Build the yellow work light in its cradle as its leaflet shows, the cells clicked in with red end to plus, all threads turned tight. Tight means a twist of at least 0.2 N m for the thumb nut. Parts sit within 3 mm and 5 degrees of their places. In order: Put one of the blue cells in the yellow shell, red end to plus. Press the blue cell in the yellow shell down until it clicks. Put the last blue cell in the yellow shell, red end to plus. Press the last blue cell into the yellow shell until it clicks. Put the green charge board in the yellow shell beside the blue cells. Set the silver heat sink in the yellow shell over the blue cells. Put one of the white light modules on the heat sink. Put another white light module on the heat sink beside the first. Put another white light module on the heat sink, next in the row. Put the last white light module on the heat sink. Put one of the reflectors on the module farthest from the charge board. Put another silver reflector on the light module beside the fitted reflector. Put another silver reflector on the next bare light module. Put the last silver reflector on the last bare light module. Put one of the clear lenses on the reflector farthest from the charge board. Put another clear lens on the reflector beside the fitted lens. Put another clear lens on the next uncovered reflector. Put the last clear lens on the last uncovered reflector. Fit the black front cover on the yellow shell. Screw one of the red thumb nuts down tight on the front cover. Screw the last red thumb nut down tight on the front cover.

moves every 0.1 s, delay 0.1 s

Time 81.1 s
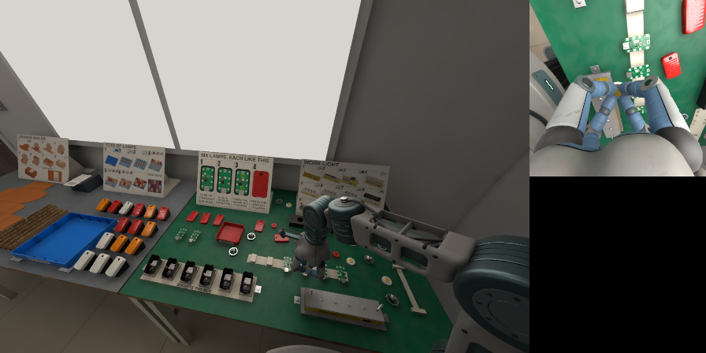C534 R537645327500600501590499544013t500484655i516500655m500516655r484500655e574555274

R528501459499490500500
R519519472499492500500e512497483
R508535487499493499500e501499506
R502533498e495501515
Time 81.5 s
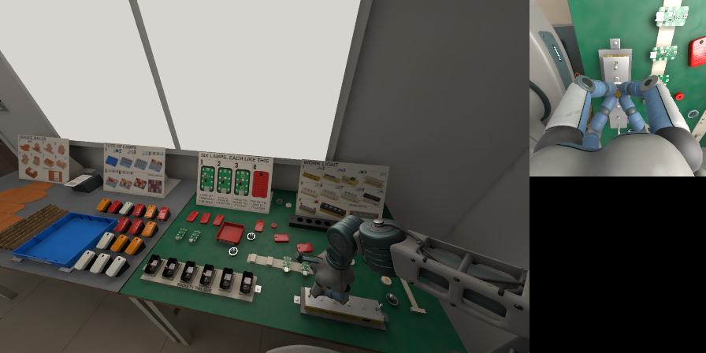C534 R546650314500600501583500556013t500484655i516500655m500516655r484500655e583553259

R501521499499499500500
R501509499
hold
hold
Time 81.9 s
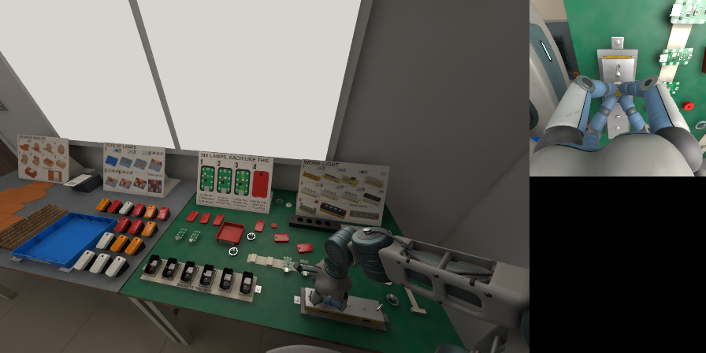C534 R547657313500600500582500558013t500484655i516500655m500516655r484500655e581553263

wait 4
R499503500
R499506500
R499508500
R500507500
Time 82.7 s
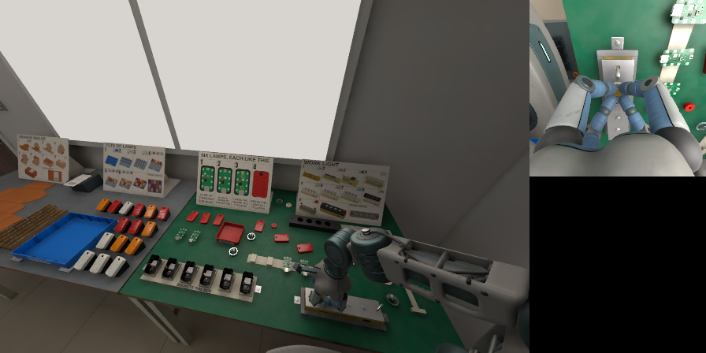C534 R546659313500600500582500558013t500484655i516500655m500516655r484500655e581553264

R500504500
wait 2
Rt500510495i483500490m500483490r517500490
Rt500503498i492500496m500492496r508500496
Rt500495501i503500501m500503501r497500501
Rt500493502i507500502m500507502r493500502
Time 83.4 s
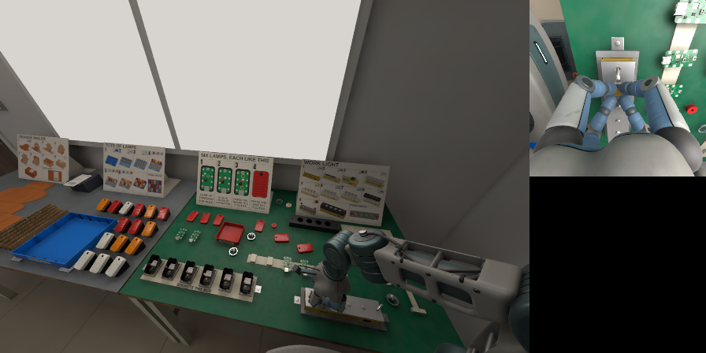C534 R546660313500600500582500558013t500484655i516500655m500516655r484500655e580553265

Rt500492503i508500503m500508503r491500503
Ri509500503m500509503
R500496500i503500501r496500501
R500490500t500500499m500501500r499500500
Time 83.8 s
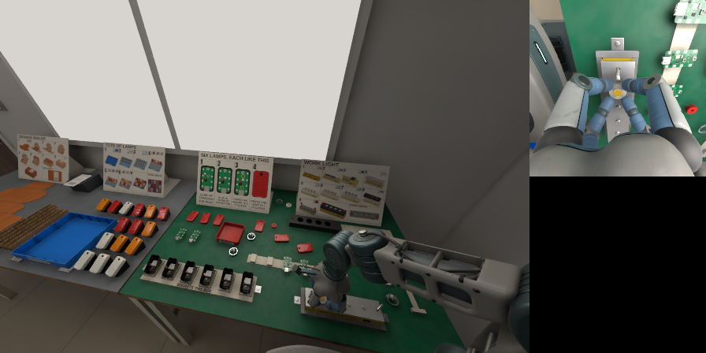C534 R546660313500600500582500558028t500476658i524500658m500524658r476500658e580553265

R500479502t500501500r501500500
R499465504500499499500m500498499
R497465515499494498500
R494478534498487496500
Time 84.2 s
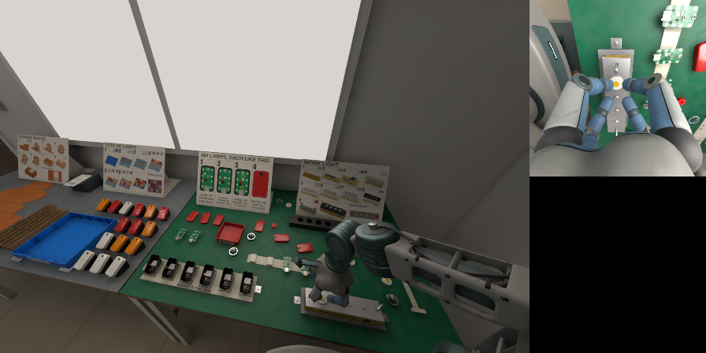C534 R546649314500600500581499559028t500477658i524500658m500524658r477500658e583553262

R491493550497482494500
R489503555498481493500
R489508555499480493500
R489509556499480493500
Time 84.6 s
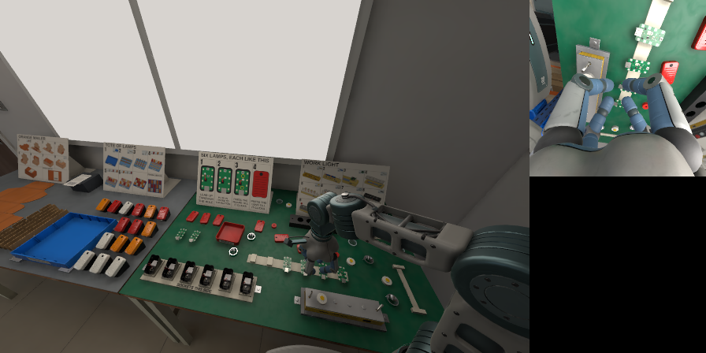C534 R543647334508600498563496577027t500477658i524500658m500523657r477500658e576554277

R489509556500480493500
R489510556501480494500
R489509555502480493500
R489509556502480493500
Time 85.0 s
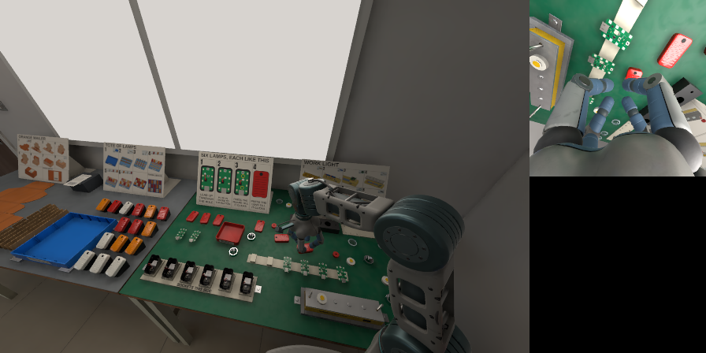C534 R538650358517598500538493592027t500477658i524500658m500523657r477500658e562559298

R489510556502480493500
R490510555503480493500
R490509555504479493500e471520533
R490509555504479494500e474522532
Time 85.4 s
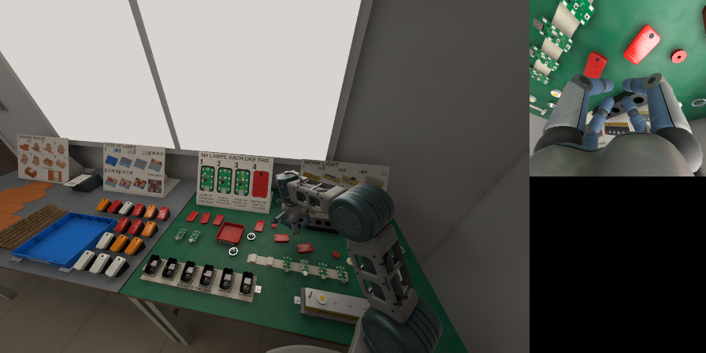C534 R534654381525596508509489599027t500477658i524500658m500523657r477500658e549566315

R490510555504480494500
R490510556505480494500
R490509554506480494500
R492508550506482495500
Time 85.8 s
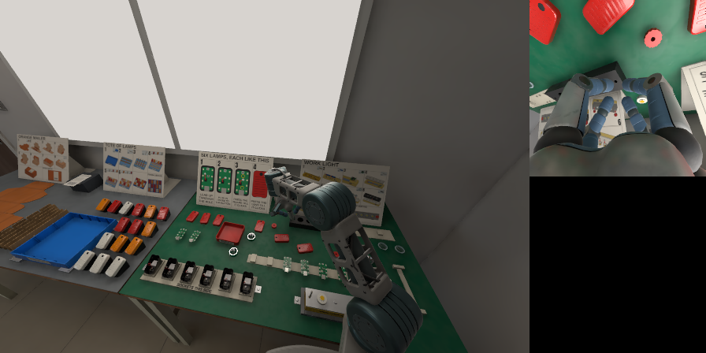C534 R530658405528594521479485597027t500477658i524500658m500523657r477500658e538575329

R494508539505485496500
R496509524503490498500
R498507511502494499500
R499504504
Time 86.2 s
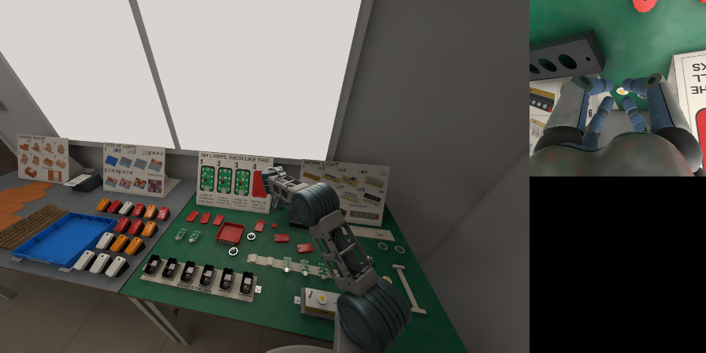C534 R527661419527591530461482590027t500477658i524500658m500523657r477500658e533581337

hold
hold
hold
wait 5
R502502504t500505500i495500500m500495500r505500500
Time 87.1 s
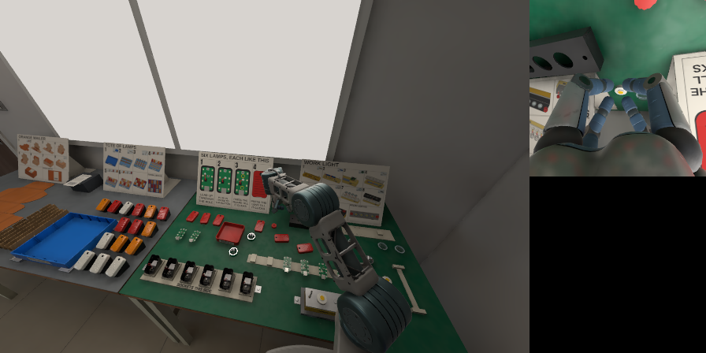C534 R527662420527591531460481590027t500477658i524500658m500523657r477500658e533582337

R504503509
R502505517t500506500i495500500r505500500
R499507523i495500500m500495500r505500500
R502508526t500505498i493500497m500494498r507500497
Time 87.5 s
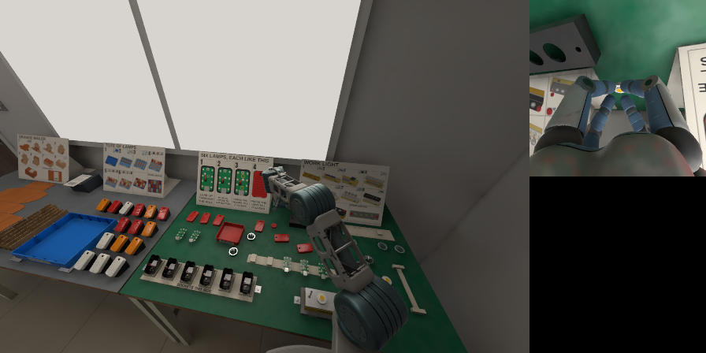C534 R528663425527591531460482590017t500483658i519500658m500519657r482500658e532584340

R508508527t500501500i497500500m500497500r502500500
R512506527
R513505526
R514503520
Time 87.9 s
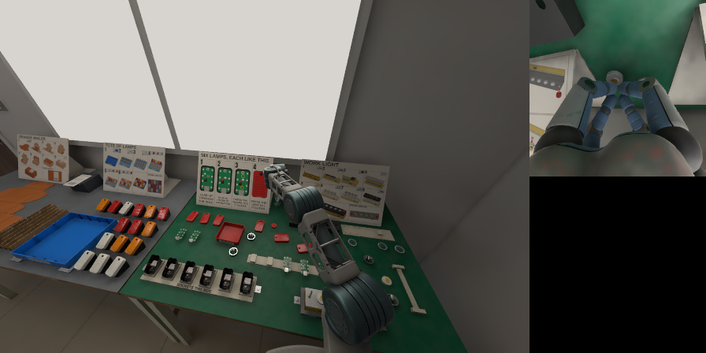C534 R531666436527591531460482590012t500485658i515500657m500515657r485500657e528593349

R515502515
R510505508
R503509503
R500508500
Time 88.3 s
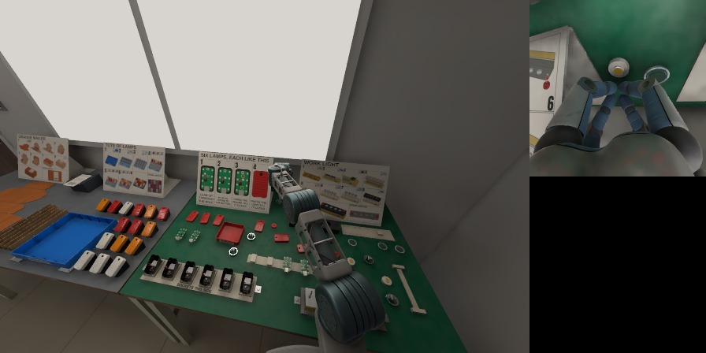C534 R536669441527591531460482590012t500484658i516500658m500515657r484500658e528599353

R499506498
R496503492498500502500
R492501486495501504500
R491500483493502505500
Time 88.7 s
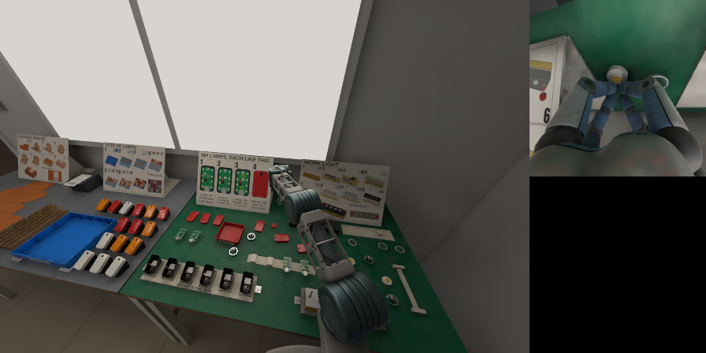C534 R535671439526592529460483590012t500484658i515500658m500515657r484500658e529599353

R491500484491502506500e502502502
R492500485491503506500
R494501486491504506500
R494501487492503506500
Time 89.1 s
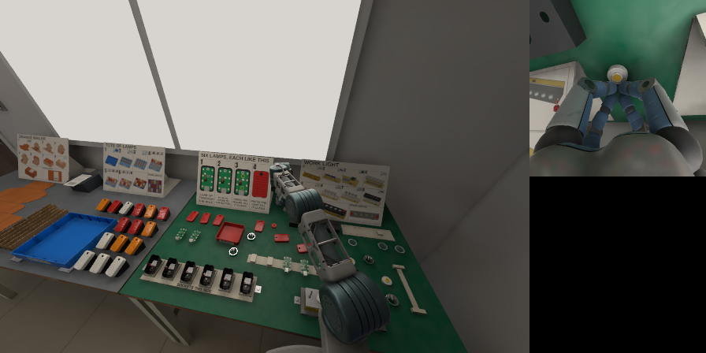C534 R531671432519597517465491593012t500484658i515500658m500515657r484500658e530598353

R495501490494503505500
R498500494496502503500
hold
hold
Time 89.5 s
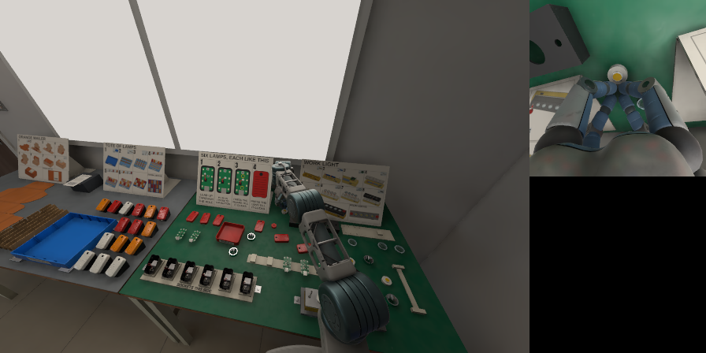C534 R529671428514599509469496595012t500484658i515500658m500515657r484500658e531599353

hold
R497494500500496501500t500494500i506500500m500506500r495500500
R494489498499492502500t500483500i517500500m500517500r484500500
R494489495497485502500i516500500m500516500
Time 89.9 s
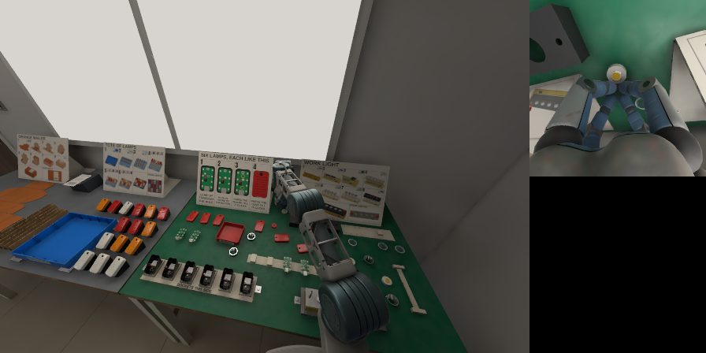C534 R528670428513599509465496594017t500482658i518500658m500518657r482500658e531598353

R497493493496479503500
R498496492495475504500t500497500
R500497490495475504500
R499497491495475504500
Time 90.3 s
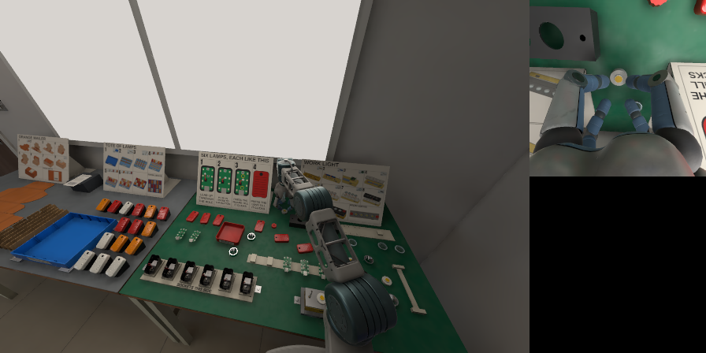C534 R526667425506600506438499579045t500468658i532500658m500532657r469500658e536595352

R499498492495476504500e515502500
R500499494496481503500e512504500
R500499495497487502500
R500499497498493502500
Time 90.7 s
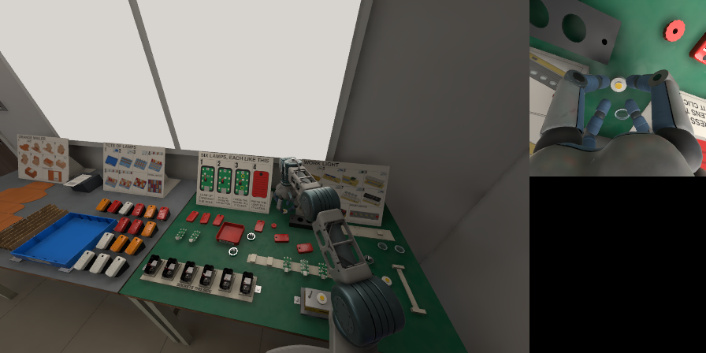C534 R526666422501600501417500556045t500468658i532500658m500532657r468500658e541594351

R500500499499498501500
hold
hold
hold
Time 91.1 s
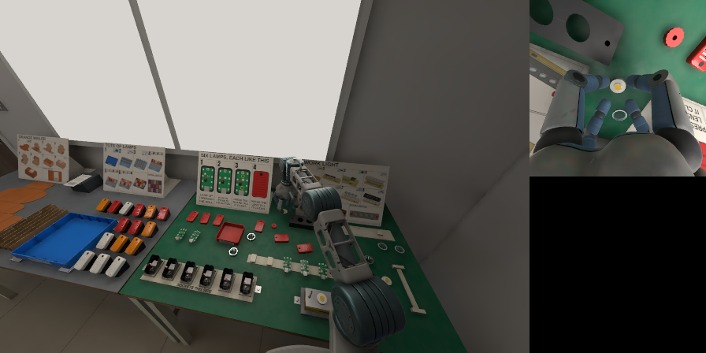C534 R526666421500600500415500552045t500468658i532500658m500532657r468500658e543595351

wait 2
R500502500t500506500i494500500m500495500r506500500
R500505500
R500509499t500506500
R500512499t500506500i494500500m500495500r506500500
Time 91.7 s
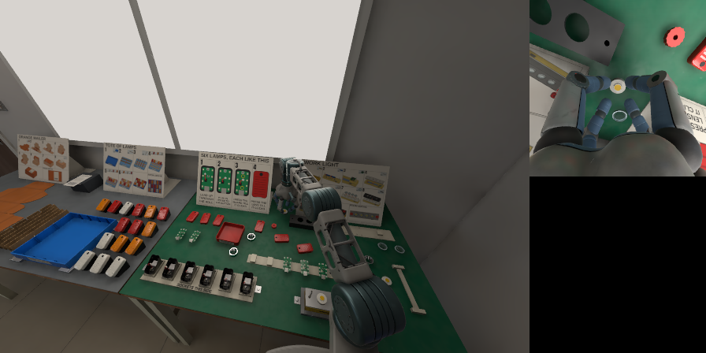C534 R526667421500600500415500552038t500472658i529500658m500529657r472500658e543595351

R500511500t500506500i494500500m500495500r506500500
R500507500t500506500i494500500m500495500r506500500
R500503500t500506500i494500500m500495500r506500500
Rt500500499i499500500m500495500r501500500
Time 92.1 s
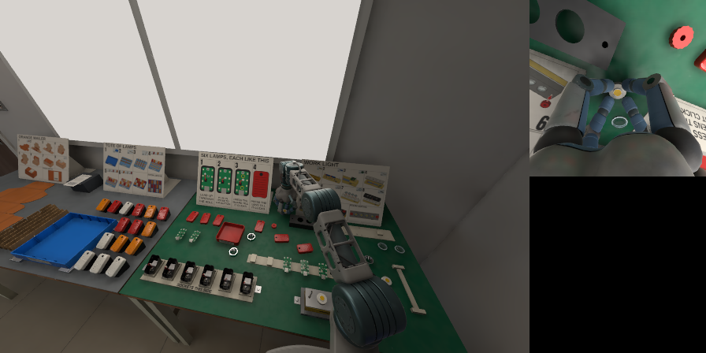C534 R526671421500600500415500553026t500479658i522500658m500524657r478500658e543596352

Rm500495500
R500502500t500506498i492500497m500495498r508500497
Rt500509497i489500495m500494496r511500495
Ri490500496r510500496
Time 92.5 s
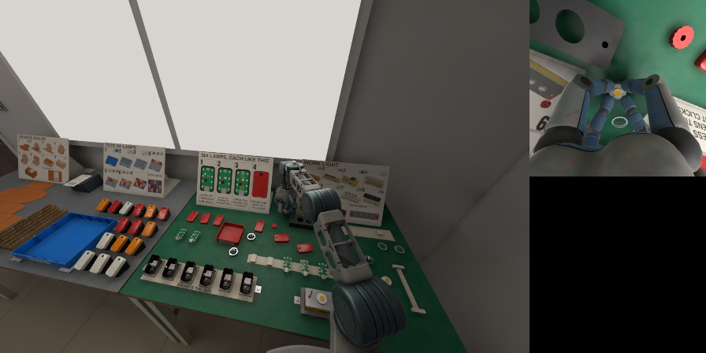C534 R526671421500600500415500553021t500480658i521500658m500521658r480500658e543596352

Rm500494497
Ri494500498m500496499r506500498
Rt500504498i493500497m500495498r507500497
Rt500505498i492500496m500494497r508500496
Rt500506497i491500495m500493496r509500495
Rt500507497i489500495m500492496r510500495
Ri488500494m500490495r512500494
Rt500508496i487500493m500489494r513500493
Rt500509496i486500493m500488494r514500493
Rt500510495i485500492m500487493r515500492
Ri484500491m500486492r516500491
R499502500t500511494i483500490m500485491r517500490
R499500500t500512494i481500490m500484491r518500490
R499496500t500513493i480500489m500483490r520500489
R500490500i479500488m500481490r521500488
